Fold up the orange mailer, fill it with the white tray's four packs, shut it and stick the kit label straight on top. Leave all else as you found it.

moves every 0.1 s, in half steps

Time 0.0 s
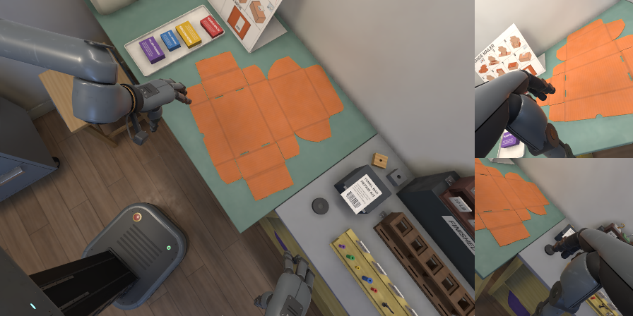C576 R528640218500600501566500575096t517487622i529606624m506607625r482607621e471540142 L463648317500600500433500425096t517513622i529394623m506393625r482393621e361589327

hold
B504500505
B514500518
L501502504 B528501535
R504504511 L502506510 B540502551
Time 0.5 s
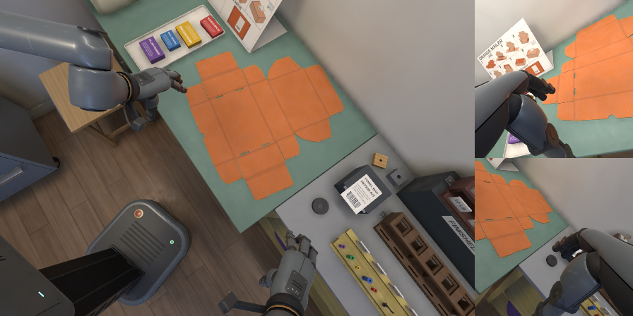C576 R532640233500600502561499580096t517487622i529606624m506607625r482607621e478540151 L459647328500600500439500421096t517513622i529394623m506393625r482393621e359589331

R504504516 B549503561
B553503565
R497498503 B554503565
B550503561
B543502552
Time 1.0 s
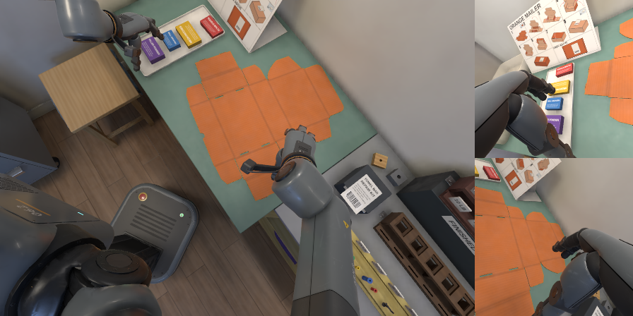C576 R536640294499600501539500592096t517487622i529606623m506607625r482607621e503539199 L442649368500600499460499408096t517513622i529394623m506393625r482393621e344589344

B532502538
R500498494 B519501521
B506501504
R501496485 L502492489 B500500488
B501500475
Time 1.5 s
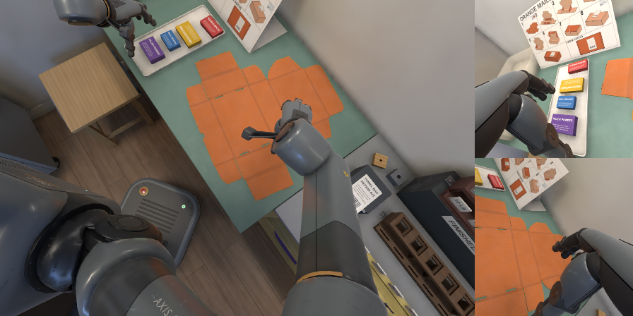C576 R536640304499600501536500593096t517487622i529606623m506607625r482607621e509539215 L440648375500600500463500407096t517513622i529394623m506393625r482393621e340589349

B503500463
L504504505 B504500452
L504504505 B505500443
R501500497 B506500435
B506500429
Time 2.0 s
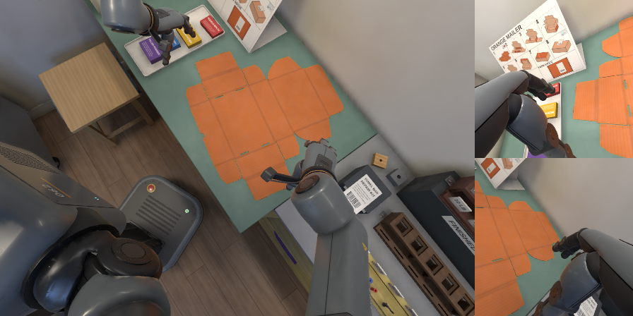C576 R548640279499600501554500584096t517487622i529606623m506607625r482607621e503540197 L469648368500600499445499417096t517513622i529394623m506393625r482393621e363589361

L502498495 B506500425
R499500498 B507500424
B507500427
B506500431
B505500438
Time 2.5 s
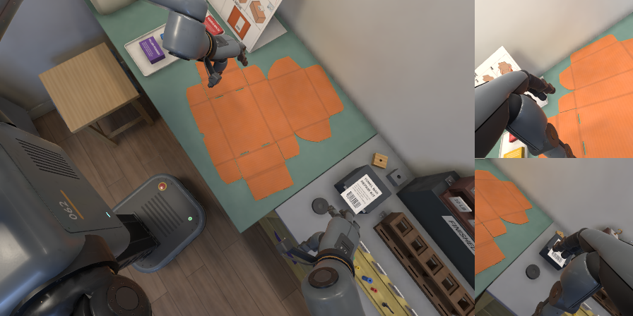C576 R555640241500600501575500566096t517487622i529606623m506607625r482607621e490540174 L504649348500600500424499435096t517513622i529394623m506393625r482393621e401589370

R497498499 B505500447
R498498501 L496498501 B504500458
B503500471
B501500485
R499498504 L497500503
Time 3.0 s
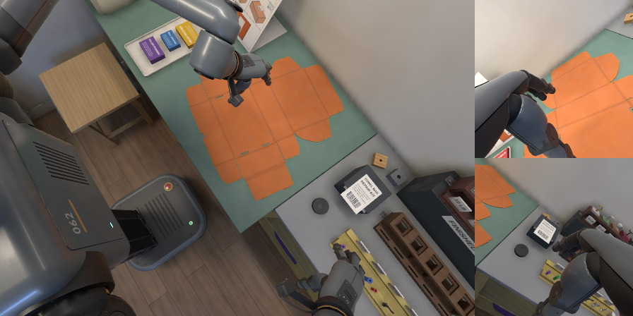C576 R555640224500600501583500556096t517487622i529606623m506607625r482607621e480540164 L516648336499600500417499444096t517513622i529394623m506393625r482393621e420589371

hold
L498500501
hold
hold
hold
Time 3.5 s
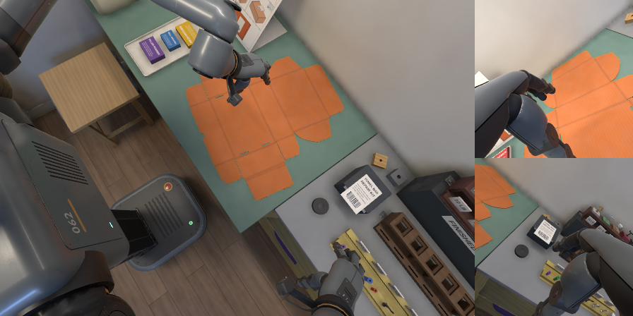C576 R555640225500600501582500557096t517487622i529606623m506607625r482607621e480540165 L516648337500600500417500444096t517513622i529394623m506393625r482393621e419589371

hold
hold
L499500498498500501500
L498502494496498499500
L495504487489496500500
L494506477484496502500
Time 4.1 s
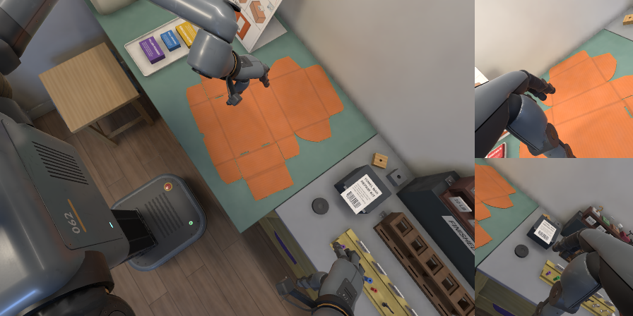C576 R555640225500600501582500557096t517487622i529606623m506607625r482607621e480540165 L515649335499600494418496443096t517513622i529394623m506393625r482393621e419590372

L491508469477494502500e496504501
L488508462469492503500e492502503
L488506455463488505500e492508503
L488502449459486504500e496510499
L488496443453482504500e492512501
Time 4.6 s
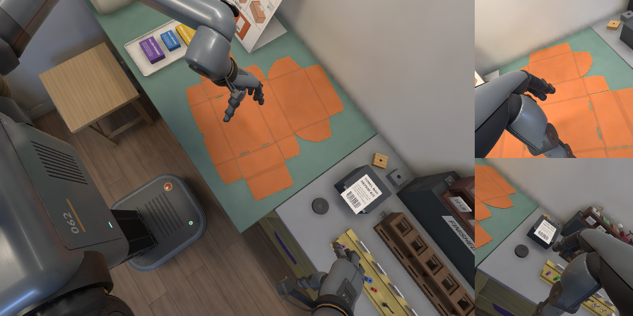C576 R555640225500600501582500557096t517487622i529606623m506607625r482607621e481539165 L512650321498592461425473439096t517513622i529394623m506393625r482393621e418592372

L486492439448480508500e492514501
L488484438444476510500e490516502
L491472439438472512500e488514502
L496462442435468513500e484514504
L508450450430462513500e482510504
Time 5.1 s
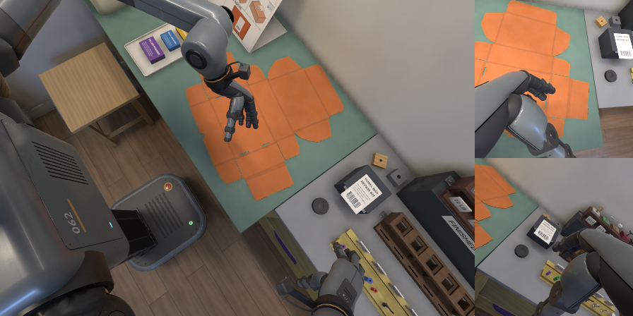C576 R555640225500600501582500557096t517487622i529606623m506607625r482607621e480540165 L510641303507556418447433449096t517513622i529394623m506393625r482393621e415595372

L519438463428458513500e484508504
L531428480425454516500e486508503
L540424500422450520500e485512501
L548424521419446523500e484512502
L554426542416442526500e484510502
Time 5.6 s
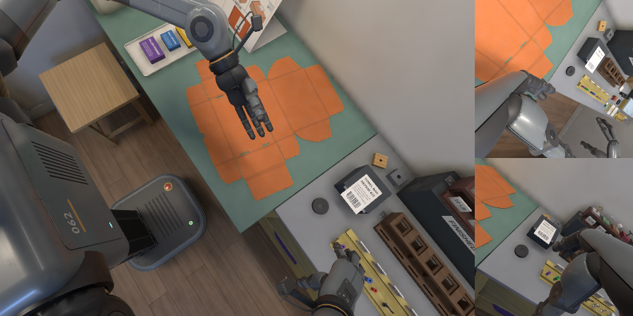C576 R555640224500600501582500557096t517487622i529606623m506607625r482607621e480539165 L522619302546495411479402495096t517513622i529394623m506393625r482393621e411597373

L557432564413440529500e482510502
L558442585413438531500e482506502
L558458607412436534500e484508502
L551478624411438536500e479512501
L543500636409438537500e479510501
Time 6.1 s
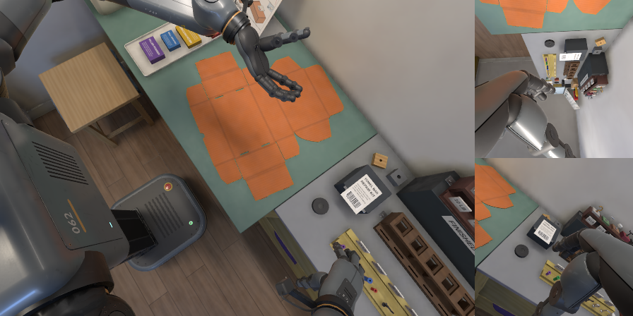C576 R555640225500600501582500557096t517487622i529606623m506607625r482607621e480540165 L539606332591468474492425565096t517513622i529394623m506393625r482393621e406599374

L533520645408436540500e481510500
L520540648408436540500e481508500
L506558653414432538500e484504502
L495570657431424538500
L482570649456424537500
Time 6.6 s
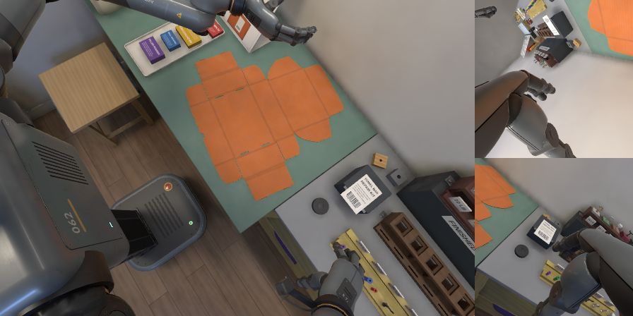C576 R555640225500600501582500557096t517487622i529606623m506607625r482607621e480540165 L543620372591507542461477589096t517513622i529394623m506393625r482393621e402600374

L467568633471430538500e498494501
L450568616476436540500e498494501
L435572596477440542500
L422568579479444542500
L414566561480448544500e501488502
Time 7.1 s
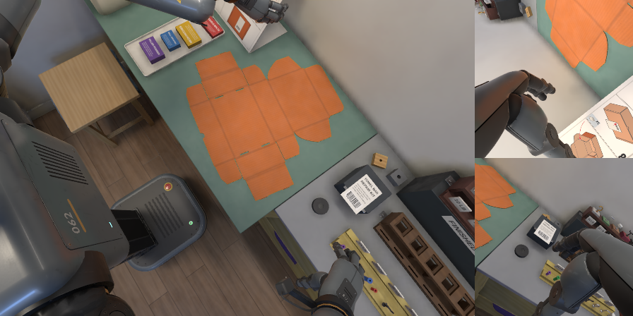C576 R555640225500600501582500557096t517487622i529606623m506607625r482607621e480539165 L524643405536552578423471556096t517513622i529394623m506393625r482393621e402597374

L410562545480452544500e500496500
L410556528474454541500
L425554510462452531500
L457548492451452511500
L490540478445454496500
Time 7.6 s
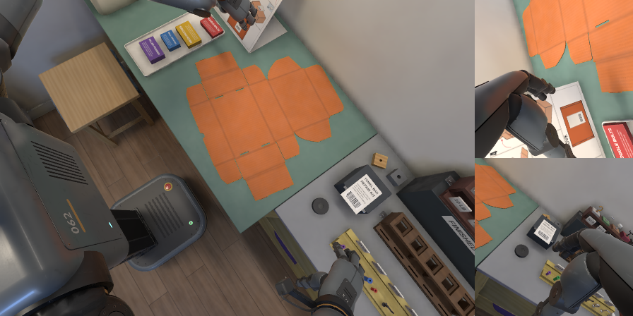C576 R555640225500600501582500557096t517487622i529606623m506607625r482607621e481539165 L504660408489581557412465532096t517513622i529394623m506393625r482393621e402597374

L509532471447458489500
L513526472451462488500
L514520474455464488500
L513514476463470492500
L510510480470476494500e508504499
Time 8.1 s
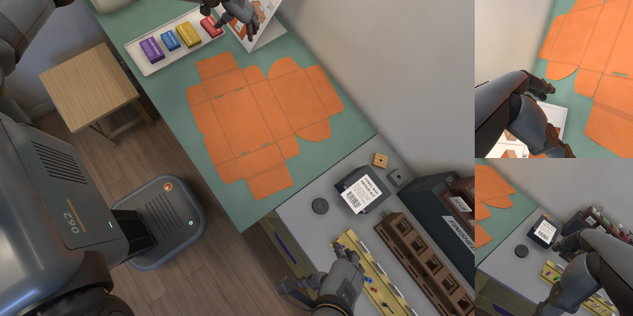C576 R555640225500600501582500557096t517487622i529606623m506607625r482607621e481539165 L507666399484598514402483511096t517513622i529394623m506393625r482393621e406602373

L510506486476480494500
L507504489483486495500
L504502492489492498500
hold
L502500499
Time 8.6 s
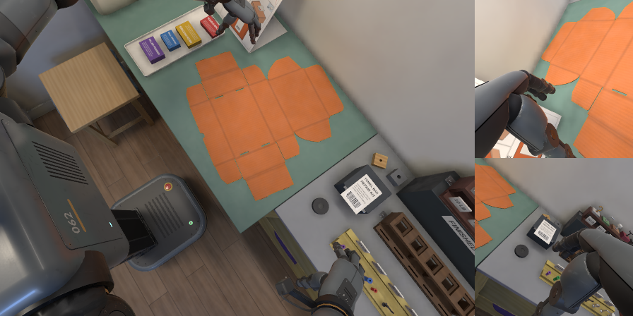C576 R555640225500600501582500557096t517487622i529606623m506607625r482607621e480540165 L509667396486599501401486504096t517513622i529394623m506393625r482393621e407603373

L500500500500500500500
L500500500
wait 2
Re498488513
Re499484520
Re497486516
